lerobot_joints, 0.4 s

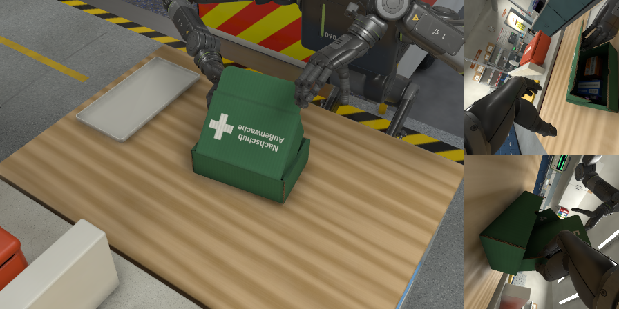R joints 82 64 -79 121 51 -8 -42, 546 -118 117, 93 25 -28, -21 96 16, 0, tips 14 34 123, 21 45 124, 5 48 124, -12 51 122, -26 54 109. L joints 113 44 -67 112 74 -83 22, 516 133 256, 35 16 -92, -75 64 -18, 89, tips 15 5 125, 21 -99 126, 4 -99 125, -12 -99 122, -28 -99 105. Torso joints 193. Base. Camera 1329 466 953, -58 -40 -71, -56 83 0
{"right_j1.pos": 82.0, "right_j2.pos": 64.2, "right_j3.pos": -79.4, "right_j4.pos": 121.0, "right_j5.pos": 51.5, "right_j6.pos": -8.4, "right_j7.pos": -41.9, "right_grip.pos": 0, "right_thumb_x.pos": 14.1, "right_thumb_y.pos": 34.0, "right_thumb_z.pos": 123.3, "right_index_x.pos": 21.0, "right_index_y.pos": 45.3, "right_index_z.pos": 123.9, "right_middle_x.pos": 4.8, "right_middle_y.pos": 48.1, "right_middle_z.pos": 124.0, "right_ring_x.pos": -12.1, "right_ring_y.pos": 51.4, "right_ring_z.pos": 121.9, "right_little_x.pos": -25.8, "right_little_y.pos": 53.7, "right_little_z.pos": 109.4, "left_j1.pos": 113.4, "left_j2.pos": 44.0, "left_j3.pos": -67.4, "left_j4.pos": 111.6, "left_j5.pos": 73.8, "left_j6.pos": -82.8, "left_j7.pos": 22.4, "left_grip.pos": 93, "left_thumb_x.pos": 15.2, "left_thumb_y.pos": 5.3, "left_thumb_z.pos": 124.6, "left_index_x.pos": 20.5, "left_index_y.pos": -98.8, "left_index_z.pos": 125.7, "left_middle_x.pos": 4.2, "left_middle_y.pos": -99.0, "left_middle_z.pos": 125.4, "left_ring_x.pos": -12.4, "left_ring_y.pos": -99.5, "left_ring_z.pos": 121.6, "left_little_x.pos": -27.7, "left_little_y.pos": -99.4, "left_little_z.pos": 105.0, "t1.pos": 192.6, "forward.pos": 0.0, "left.pos": 0.0, "turn_left.pos": 0.0}

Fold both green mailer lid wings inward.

{"right_j1.pos": 82.9, "right_j2.pos": 64.1, "right_j3.pos": -80.3, "right_j4.pos": 120.7, "right_j5.pos": 52.7, "right_j6.pos": -8.7, "right_j7.pos": -41.6, "right_grip.pos": 0, "right_thumb_x.pos": 27.0, "right_thumb_y.pos": 60.0, "right_thumb_z.pos": 112.3, "right_index_x.pos": 18.2, "right_index_y.pos": 28.3, "right_index_z.pos": 114.8, "right_middle_x.pos": 5.0, "right_middle_y.pos": 41.1, "right_middle_z.pos": 119.9, "right_ring_x.pos": -11.9, "right_ring_y.pos": 50.2, "right_ring_z.pos": 121.4, "right_little_x.pos": -40.7, "right_little_y.pos": 54.8, "right_little_z.pos": 109.4, "left_j1.pos": 116.7, "left_j2.pos": 32.8, "left_j3.pos": -70.8, "left_j4.pos": 101.9, "left_j5.pos": 73.2, "left_j6.pos": -88.4, "left_j7.pos": 40.2, "left_grip.pos": 93, "left_thumb_x.pos": 15.1, "left_thumb_y.pos": 5.4, "left_thumb_z.pos": 124.6, "left_index_x.pos": 20.4, "left_index_y.pos": -98.0, "left_index_z.pos": 125.2, "left_middle_x.pos": 4.2, "left_middle_y.pos": -99.1, "left_middle_z.pos": 125.5, "left_ring_x.pos": -12.1, "left_ring_y.pos": -99.3, "left_ring_z.pos": 121.6, "left_little_x.pos": -27.5, "left_little_y.pos": -99.3, "left_little_z.pos": 104.8, "t1.pos": 190.8, "forward.pos": 0.0, "left.pos": 0.0, "turn_left.pos": 0.0}
